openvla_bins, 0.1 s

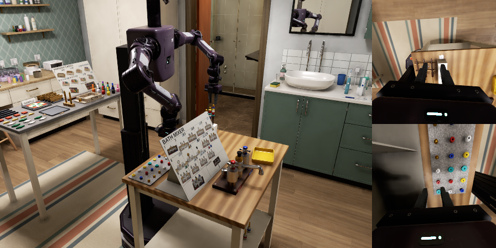R -82 133 1469, 1 92 40, -87 -19 46, 33. L 181 -148 1911, 1 92 40, 78 24 -58, 32. Base. Camera 814, -1 -92 -40

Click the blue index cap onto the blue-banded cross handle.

done
